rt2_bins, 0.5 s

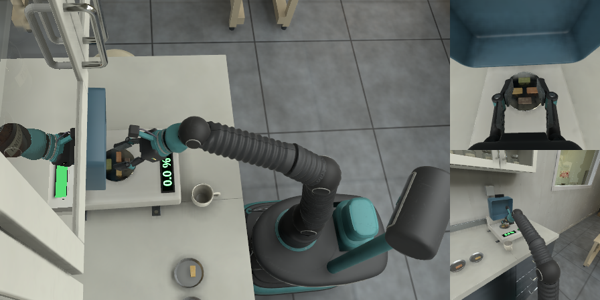R 684 -102 1013, 82 -1 -57, -1 -100 0, 46. Camera 572 366 2127, -14 -39 -91, -99 10 11

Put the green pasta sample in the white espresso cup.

0 146 128 115 128 128 128 134
